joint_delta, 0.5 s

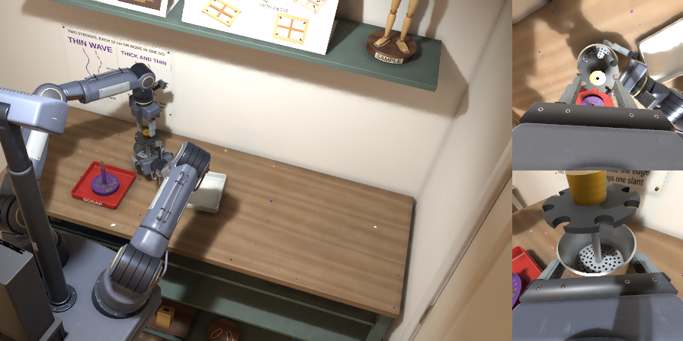R joints -9 72 7 84 135 28 -1, 625 121 44, 57 72 -40, 78 -62 0, 107. L joints 2 58 33 52 -47 85 -172, 625 125 178, 0 0 -100, -34 -94 0, 60. Torso joints 513. Base. Camera -615 -737 1520, 66 23 -72, 41 -91 8

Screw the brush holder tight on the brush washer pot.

R492498503490501487506490 L566363534626534519580550 B500500500
